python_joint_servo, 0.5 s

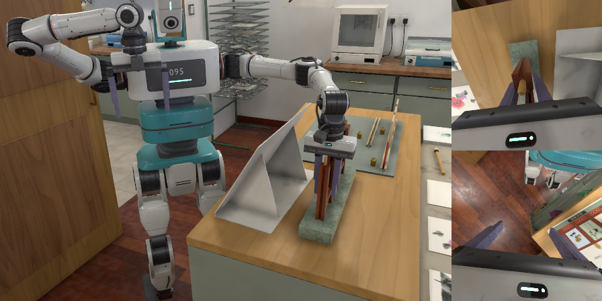R joints 131 38 -96 110 -53 97 -107, 346 -135 328, 0 0 -100, 0 100 0, 128. L joints 92 37 -95 57 -87 88 -23, 600 329 111, 0 0 -100, -68 -74 0, 36. Torso joints 395. Base. Camera 1392 -183 663, -87 24 -42, 28 96 -3
right.servo_j([2.290, 0.658, -1.674, 1.924, -0.920, 1.692, -1.864])
right.gripper.move(0.128)
left.servo_j([1.609, 0.645, -1.650, 0.991, -1.512, 1.537, -0.400])
left.gripper.move(0.036)
torso.move(0.395)
base.move(0.000, 0.000, 0.000)

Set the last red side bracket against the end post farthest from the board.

left.servo_j([1.801, 0.608, -1.611, 0.884, -1.486, 1.767, -0.463])
left.gripper.move(0.028)
